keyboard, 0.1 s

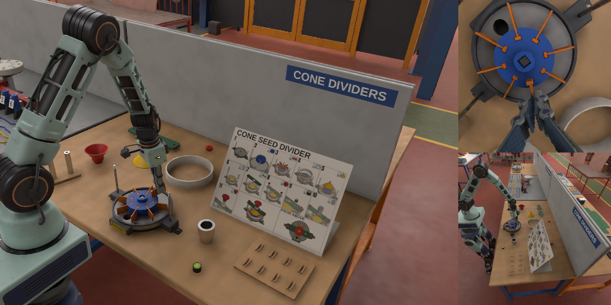R -201 774 1037, 11 99 8, -55 0 84, 2. Base. Camera 1714, 3 52 86, 100 -5 0

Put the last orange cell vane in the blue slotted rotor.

> d1 f3 k1 j1 x2
